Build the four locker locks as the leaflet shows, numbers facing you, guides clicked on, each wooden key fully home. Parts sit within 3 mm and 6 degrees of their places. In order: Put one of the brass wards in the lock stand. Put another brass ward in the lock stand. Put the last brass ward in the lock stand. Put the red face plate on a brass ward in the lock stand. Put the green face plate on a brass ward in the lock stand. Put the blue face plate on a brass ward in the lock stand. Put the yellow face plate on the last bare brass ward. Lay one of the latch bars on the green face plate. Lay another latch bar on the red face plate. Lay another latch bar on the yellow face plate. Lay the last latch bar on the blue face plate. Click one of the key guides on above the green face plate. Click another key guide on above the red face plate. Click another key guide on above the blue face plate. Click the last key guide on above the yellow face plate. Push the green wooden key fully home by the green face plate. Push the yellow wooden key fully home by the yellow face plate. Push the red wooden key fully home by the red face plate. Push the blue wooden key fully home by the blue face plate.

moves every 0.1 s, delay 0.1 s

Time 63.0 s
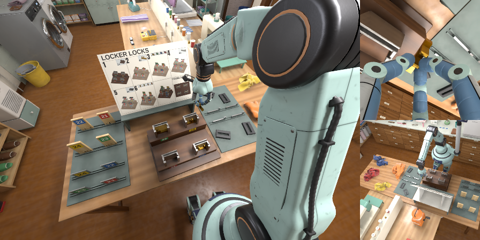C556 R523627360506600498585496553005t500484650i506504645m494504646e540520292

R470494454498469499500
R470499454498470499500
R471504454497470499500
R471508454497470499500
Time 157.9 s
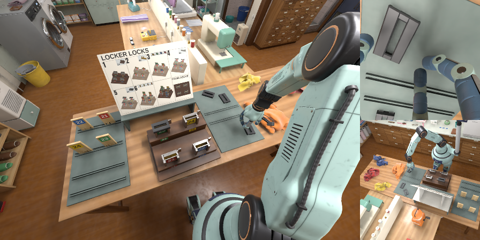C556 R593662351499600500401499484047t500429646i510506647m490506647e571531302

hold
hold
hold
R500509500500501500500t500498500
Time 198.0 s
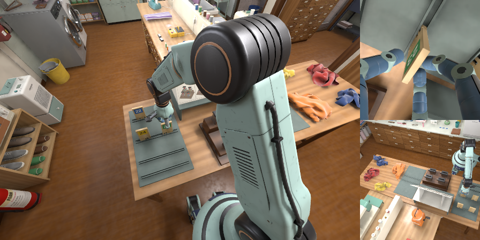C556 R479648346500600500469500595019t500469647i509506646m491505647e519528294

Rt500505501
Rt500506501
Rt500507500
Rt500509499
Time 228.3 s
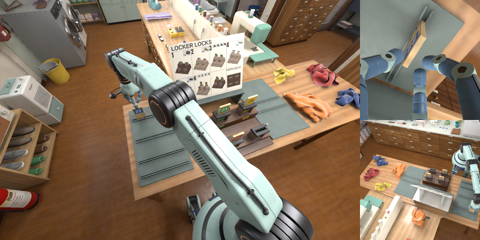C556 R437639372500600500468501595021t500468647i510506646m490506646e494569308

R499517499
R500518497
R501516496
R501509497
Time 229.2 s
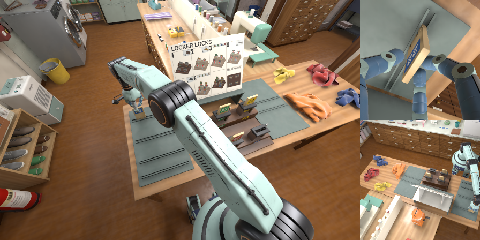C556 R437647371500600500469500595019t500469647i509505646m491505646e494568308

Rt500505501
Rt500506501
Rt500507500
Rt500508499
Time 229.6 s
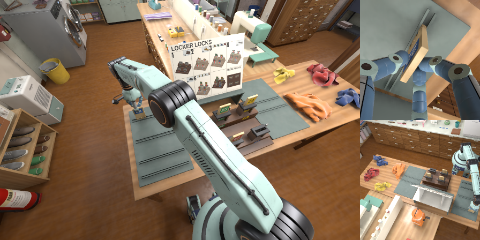C556 R437647371500600500469500595010t500476649i506503645m493503645e494568308

Rt500510498
Rt500510497
Rt500511496
Ri497497498m505496497
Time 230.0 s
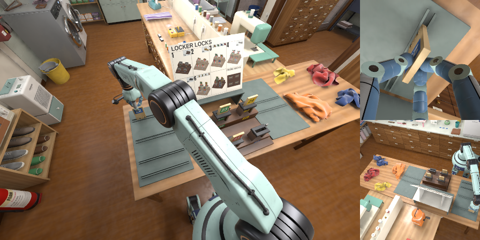C556 R437647371500600500469500595007t500483649i506505646m493505646e494568308

Ri495494496m507494496
R500499500t500509497i495492495m506492495
R502492499i495491495m505491495
R506483497i495491495
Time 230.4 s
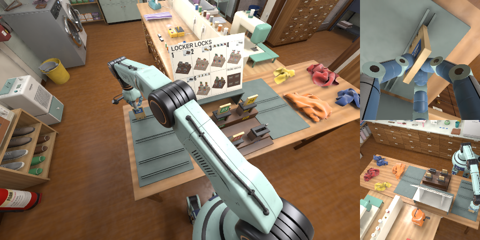C556 R437647371501600500469500595006t500483649i506505646m494505646e494568308

R519477491i495492496m505493496
R532476485499500500500
R541476481
R544477479498499500500
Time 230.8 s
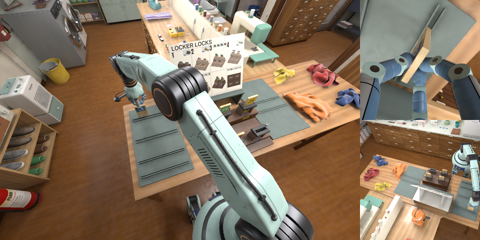C556 R447637366500600500469500595005t500482650i506503645m494503645e504547303

R544478480
R545478480499499499500
R545479481498499499500
R546480481
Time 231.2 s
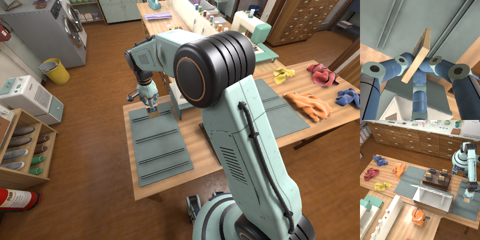C556 R464629359500600499468501595005t500482650i506503645m493503645e514533296

R546481482498499499500
R547481483
R547483484
R548483485498499499500
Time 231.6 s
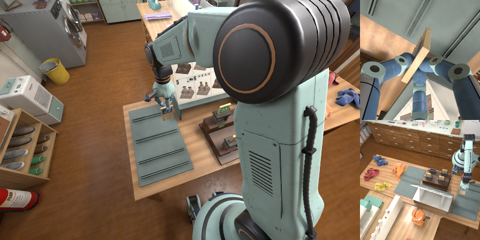C556 R485621351500600498466502594005t500482650i506503645m493503645e528520286

R547484486
R549484486
R550485487498499499500
R550486488
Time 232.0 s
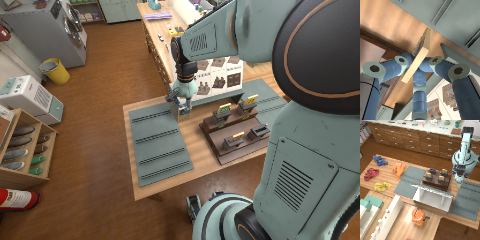C556 R509613343500600496465504594005t500482650i506503645m493503645e541510273

R550487490498499498500
R550488491
R551490492
R553491492499499499500
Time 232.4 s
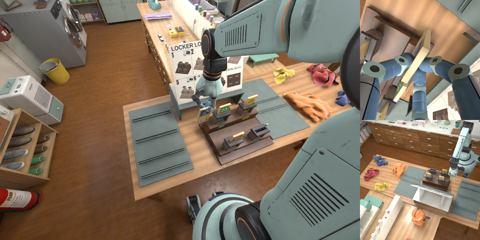C556 R528608339501600495464506593005t500482650i506503645m493503645e546508266

R552493494498499499500
R551495496
R553497497499499499500
R553500498499499499500
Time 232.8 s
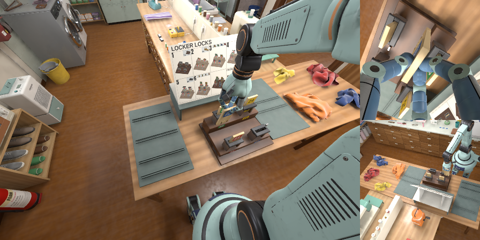C556 R551605336502600493463507593005t500482650i506503645m493503645e550506261

R553503500499499498500
R554506502499499498500
R552510503499499499500
R552515504499499499500
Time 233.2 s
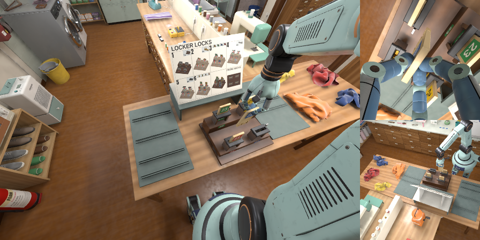C556 R575606335503600492462509592005t500482650i506503645m493503645e553507264

R549520505499499499500
R545523506499499499500
R536522506499499498500
R525518505
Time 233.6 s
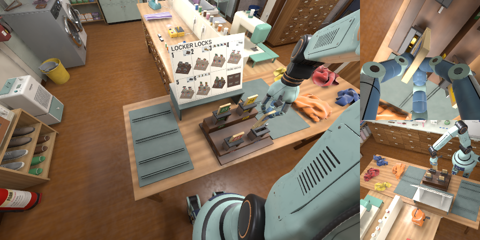C556 R598615337503599490461511591005t500482650i506503645m493503645e562512276

R513510503
hold
hold
R500500500
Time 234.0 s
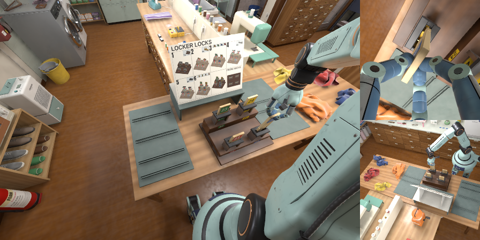C556 R603619338504599490461511591005t500482650i506503645m493503645e564513279

R501501500
R501505500499502500500
R500509500499503500500
R500510500499502500500
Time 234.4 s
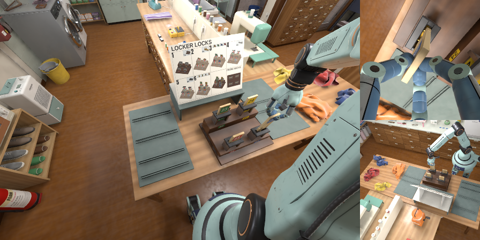C556 R603620338504599489462512592005t500482650i506503645m493503645e564513279

R500511500
R500514500
R500517500
R500516500
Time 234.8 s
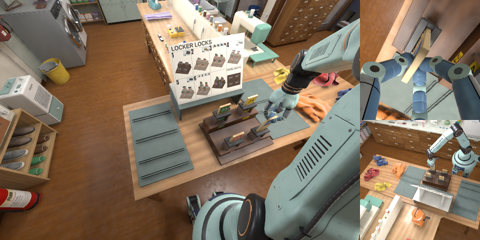C556 R603625338504599488463513592005t500482650i506503645m493503645e566515282

R500514500
R500513499
R500512500
R500511500
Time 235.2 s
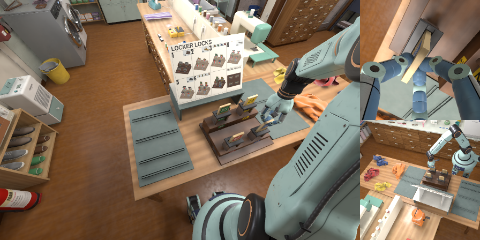C556 R603632338504599488463513592005t500482650i506503645m493503645e567517285

R500510500
R500506500
R500502500
hold
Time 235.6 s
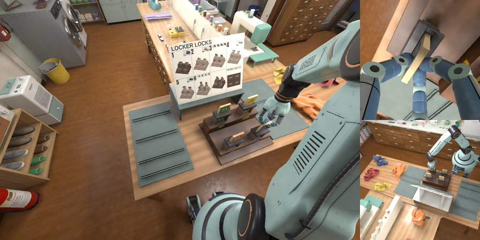C556 R603636338504599488463513592005t500482650i506503645m494503645e568518287

hold
Rt500496499i504502500m496502500
hold
Rt500496499
Rt500495499i503502500m497502500
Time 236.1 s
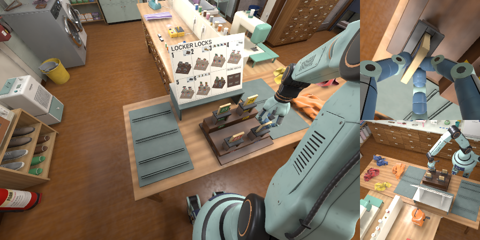C556 R603636338504599488463513592012t500478649i509504645m491504645e568518287

Rt500495499i501501501m499501501
Rt500495498
Rt500495498
Rt500494499m501500501
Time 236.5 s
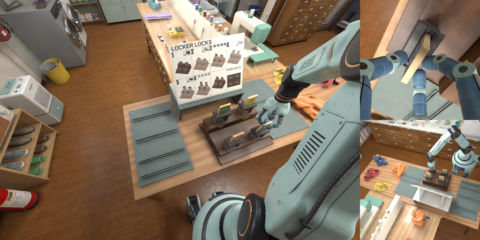C556 R603636338504599488463512592018t500473647i511506646m489506646e568518287

hold
hold
hold
R500488501t500498500i519512501m481511500
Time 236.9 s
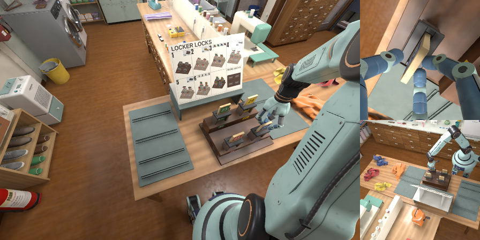C556 R603636338504599488463512592021t500467647i511505646m490506647e568518287

R499475501t500490500i527516501m473516500
R496468495t500490500
R493466488
R491465482
